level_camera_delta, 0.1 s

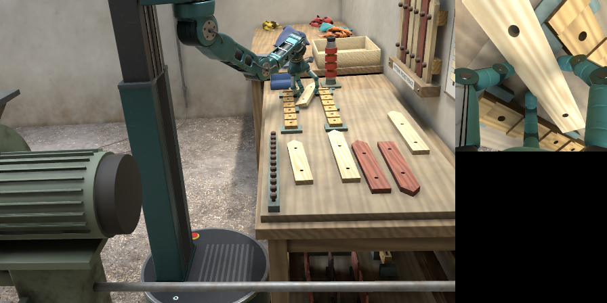R 293 595 1872, 23 97 -9, 15 -13 -98, 57, tips 0 -31 151, 40 23 153, -28 16 152. Base. Camera 1401, -4 42 91, 100 9 0

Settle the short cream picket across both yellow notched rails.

R500474500500500500485t501504499i484491496m509500498 B500500500
